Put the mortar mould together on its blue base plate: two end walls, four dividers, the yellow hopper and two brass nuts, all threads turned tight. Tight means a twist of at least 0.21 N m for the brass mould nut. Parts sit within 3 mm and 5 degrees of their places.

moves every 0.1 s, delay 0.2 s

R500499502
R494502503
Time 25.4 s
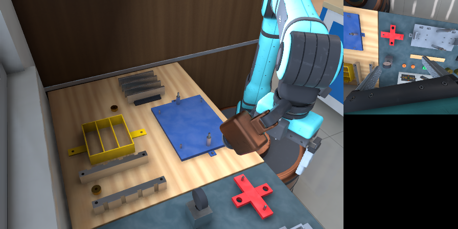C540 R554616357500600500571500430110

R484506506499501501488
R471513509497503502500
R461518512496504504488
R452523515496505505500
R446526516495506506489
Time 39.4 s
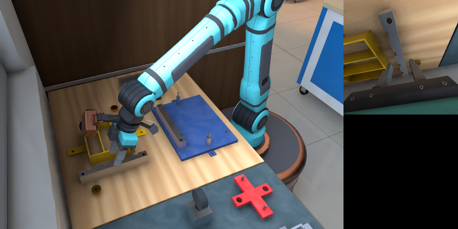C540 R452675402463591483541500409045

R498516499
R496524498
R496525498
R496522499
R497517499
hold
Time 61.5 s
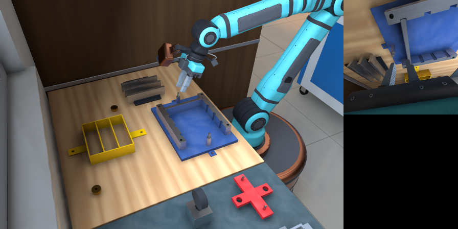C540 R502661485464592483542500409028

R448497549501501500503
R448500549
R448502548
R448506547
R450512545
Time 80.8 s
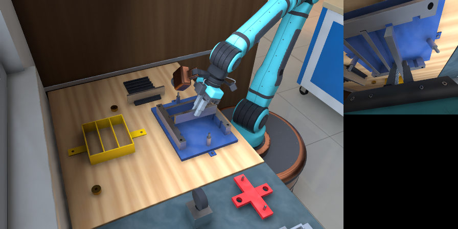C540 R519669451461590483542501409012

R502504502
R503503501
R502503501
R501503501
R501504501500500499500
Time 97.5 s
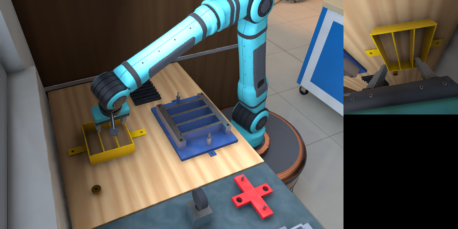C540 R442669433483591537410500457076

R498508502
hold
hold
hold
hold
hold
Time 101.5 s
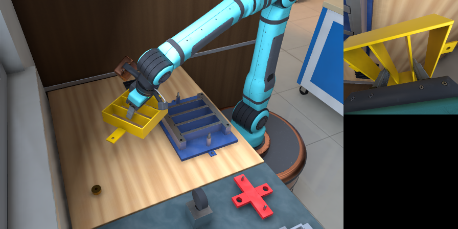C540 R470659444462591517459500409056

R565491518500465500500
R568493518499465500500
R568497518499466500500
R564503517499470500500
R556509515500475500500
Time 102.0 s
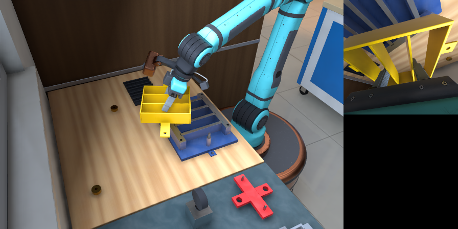C540 R497657452459591496510500401056

R540516511500482499500
R525519507500488499500
R512515503
hold
hold
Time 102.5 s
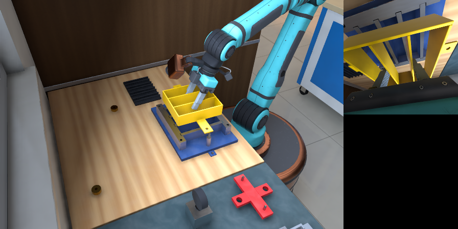C540 R515662457462591484539500408056

hold
hold
hold
R501498501500499500500
hold
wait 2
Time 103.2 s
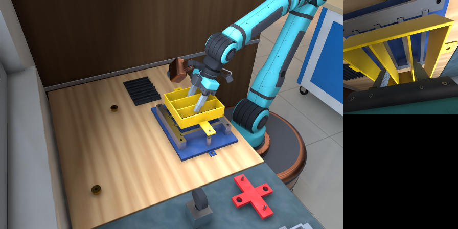C540 R516664457463591483541500409056

hold
R500498501
R500499502
R500501502
R500503501500500501500
R500504501
R501504501
R501504501
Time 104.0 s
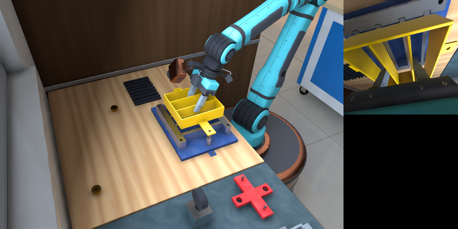C540 R516665457463591483542500409056

R501504500
R501504500
R501504500
R501504501
R500504501
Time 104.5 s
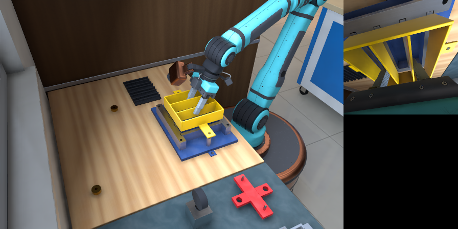C540 R516668457462591483542500409056

R500504501
R500504500
R501503500
R501502501
R501500501
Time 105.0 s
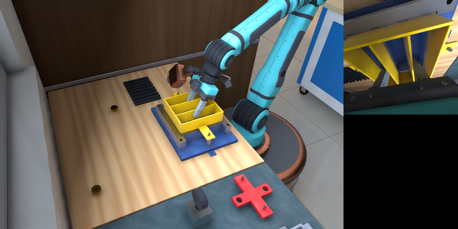C540 R516671457462591483542500409056

hold
hold
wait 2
R500501500500500500513
hold
hold
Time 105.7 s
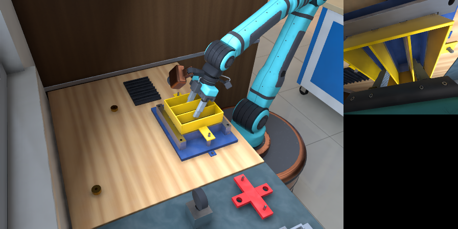C540 R516671457463591483542500409056

hold
R501499501
hold
hold
R503488501
R503476503
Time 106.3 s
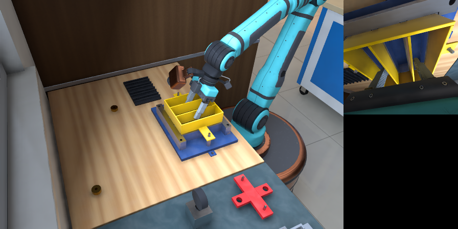C540 R516672457463591483542500409069

R497465506500497499500
R486462509501494498496
R468469512502489496500
R454479514503485495497
R443490516504482494500
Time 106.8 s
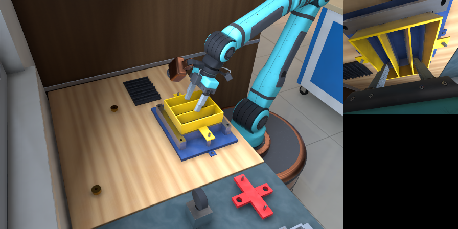C540 R514661459465592482545500411065

R438495517505480494496
R436498518506478493500
R436499518506477494497
R436500518507477494500
R436500518507476495497
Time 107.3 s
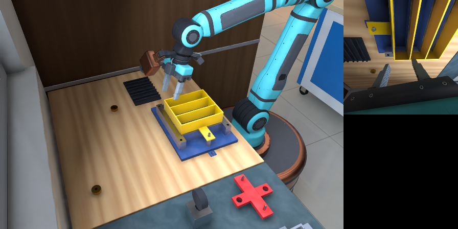C540 R490657465479596480568500427055

R436500519508476495500
R436501519508476495500
R437505519509477496500
R438511519509477496500
R441520518509478497500
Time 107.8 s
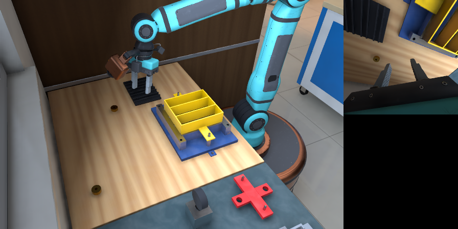C540 R463657472493599485589500455052

R446529517508479498500
R459537513507482499500
R472541509506484500500
R485539505505489500500
R493532503503493500500
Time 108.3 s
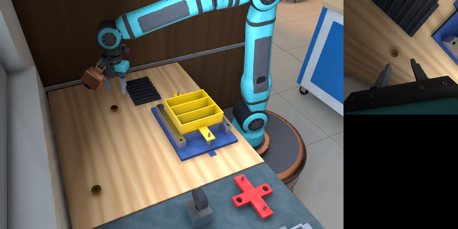C540 R440668479500600496599499483052

R498520501502496500500
R500509501
hold
hold
hold
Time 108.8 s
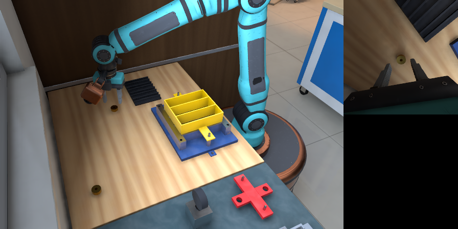C540 R437679480500600500600500492052

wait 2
R501506499
R502513499
R502520499500501501500
R502521499
R502518499
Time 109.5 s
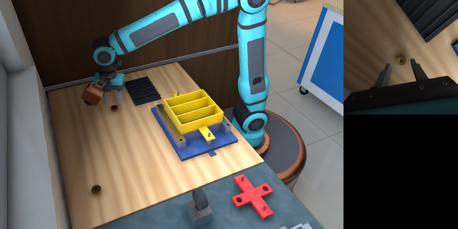C540 R437682480500600500600500492052

R502514499
R502508499
hold
hold
hold
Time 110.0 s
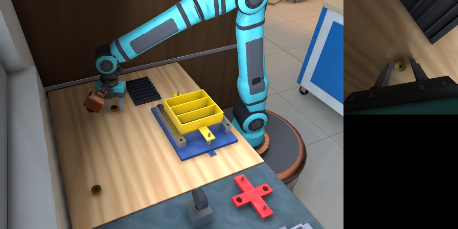C540 R437689479500600500600500492052

R501498500500500500460
R501498500500500500460
R501499500500500500460
R501499500500500500471
hold
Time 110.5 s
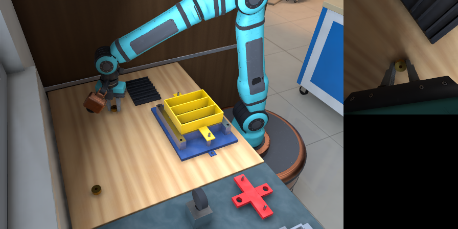C540 R437689479500600500600500492028

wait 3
R501488500500499500500
R503476500500496500500
R510462501500488500500
R520455502500479500500
R534456503500469500500
R546459504500463500500
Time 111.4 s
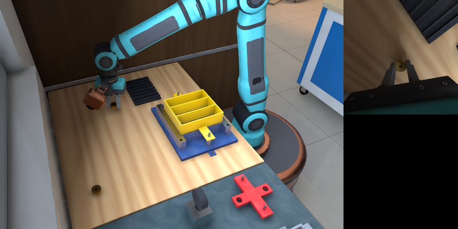C540 R439681480500600500600500499028

R557467505500459500500
R562474506500456500500
R565481506500455500500
R566486506500454500500
R567489506501454499500
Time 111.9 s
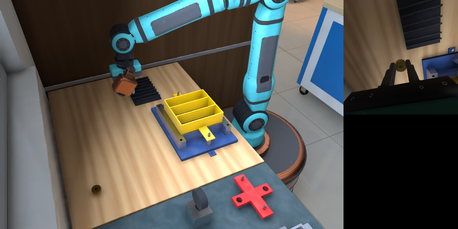C540 R456668481499600499588501547028

R568491506501454499500
R568493506501456499500
R566496506500458499500
R560502506500464499500
R552508505500470499500
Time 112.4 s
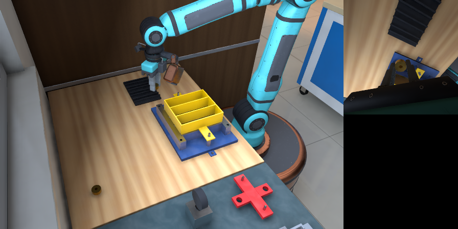C540 R483663484499600500541501591028

R537515504500479499500
R523517502500486500500
R511514502
R505507501500497500500
hold
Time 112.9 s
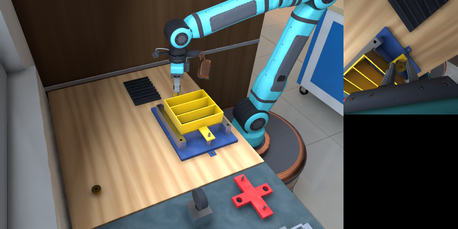C540 R503667486500600499501501600028

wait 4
R501499501
R500500502
R500501503
R500503503
R501503502
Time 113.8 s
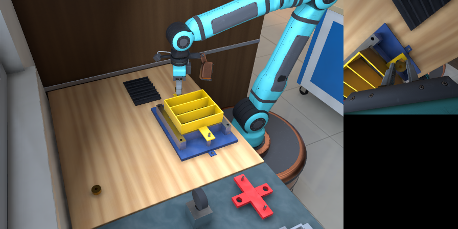C540 R504669486500600499498501600028

R501503501
R501503500
R501505500
R501505500
R501505501
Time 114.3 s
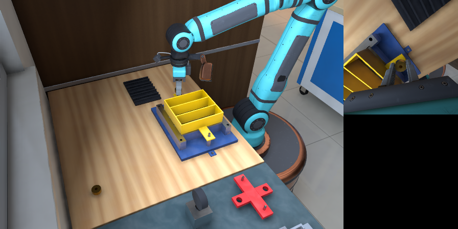C540 R504671487500600500498500600028

R501504501
R500503501
R500502500
hold
hold
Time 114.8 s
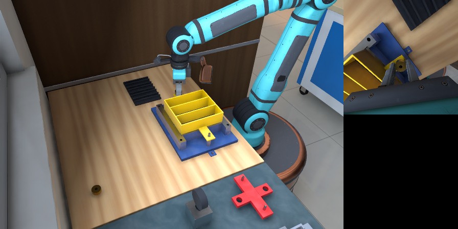C540 R504673487500600499498501600028

R500500501500520500500
R500500501500541500500
R501500501500560500500
R501500501500567500500
R501500501500571500500
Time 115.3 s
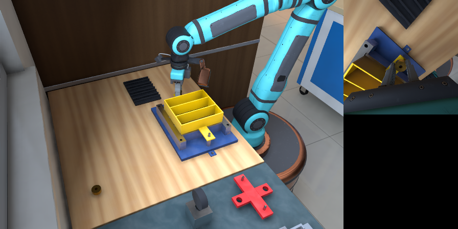C540 R504673487500600500534500594027

R501500501500572500500
R501500501500572500500
R501500501500572500500
R501500501500572500500
R501500501500572500500
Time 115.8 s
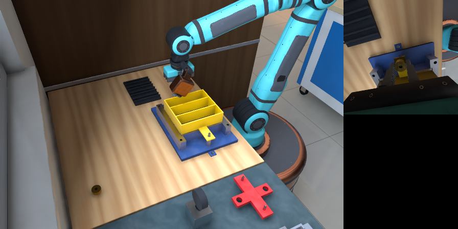C540 R504673487500600500595500530027

R501500501500572500500
R501500501500572500500
R501500501500572500500
R502500501500572500500
R502500501500572500500
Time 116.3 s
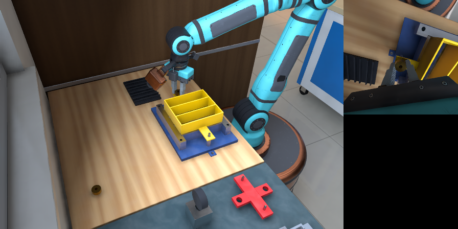C540 R503673487500600500567500426027

R502500501500572500500
R502500501500572500500
R502500501500572500500
R502500501500572500500
R502500501500572499500
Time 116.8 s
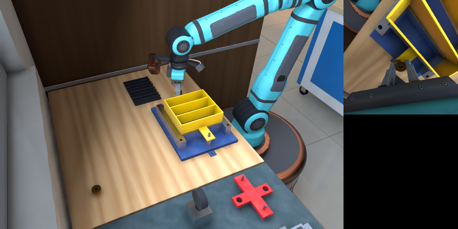C540 R503673487499600500480500402027

R502500500500572499500
R502500500500572499500
R502499500499572500500
R501499500499572500500
R501499500499572500500
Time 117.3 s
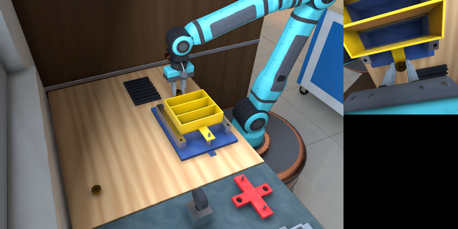C540 R504673487500600501406500467027

R501499500499572500500
R501499500499571500500
R501499500499561500500
R501499500499548500500
R500499500499530500500
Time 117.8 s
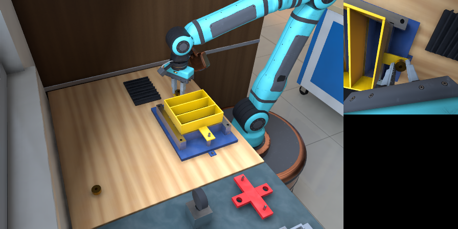C540 R504673487500600501424500565027

R500499500500516500512
hold
hold
hold
hold
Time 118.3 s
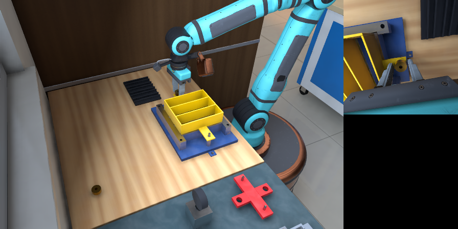C540 R504673487501600500451500587039

hold
R501499501499479500500
R501499501499458500500
R501499501500440500500
R501499500500433501500
R501499500500431501500
R501499500500430500500
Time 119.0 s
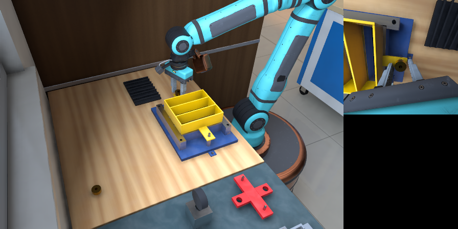C540 R504673487501600500423501564039

R501499501500430500500
R500500501500430500500
R501499501500430501500
R501499501500430501500
R501499500500430501500
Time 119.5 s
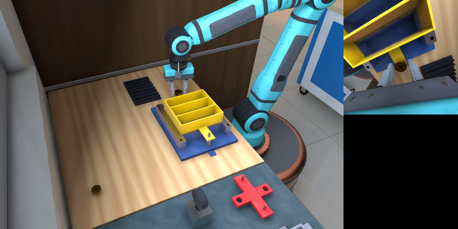C540 R504673487501600500409501459039

R500499500500430500500
R500499500500430500500
R501499501500430500500
R501499501499430501500
R501499501499431501500
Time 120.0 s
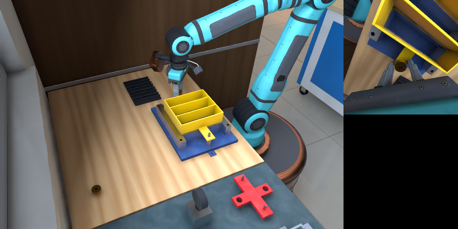C540 R503673487500600501487501401039

R501499501499431500500
R501499500500431500500
R500499500500430500500
R500499500500430500500
R501499501500430500500
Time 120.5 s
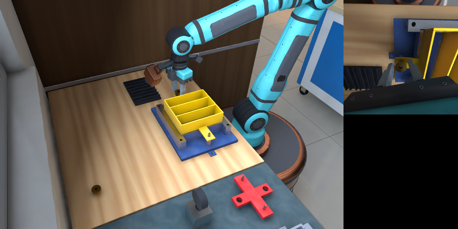C540 R504673487500600500570500429039

R501499501500430500500
R501499501499430500500
R500499501500430500500
R500499500500430500500
R501499500500431500500
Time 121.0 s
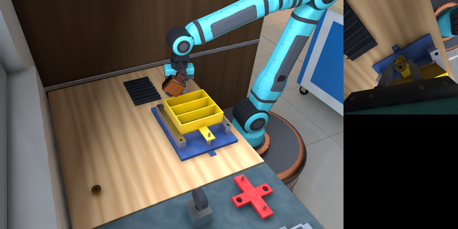C540 R504673487499600500597501523039

R501499500500440499500
R501499501500452499500
R500499501500469500500
R500499501500484500461
hold
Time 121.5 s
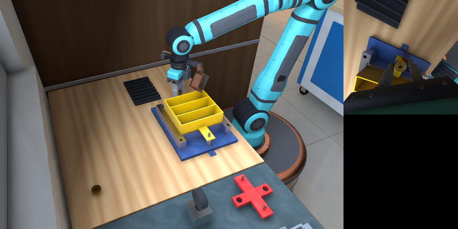C540 R504673487500600500536500593039

hold
hold
hold
hold
R501500501500521500500
R501500501500542500500
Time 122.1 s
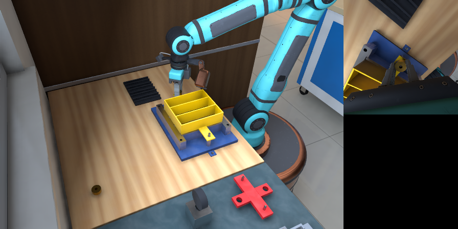C540 R504673487500600499527500596027

R501500501500561500500
R501500501500567500500
R501500501500570500500
R501500501500570500500
R501500501500570500500
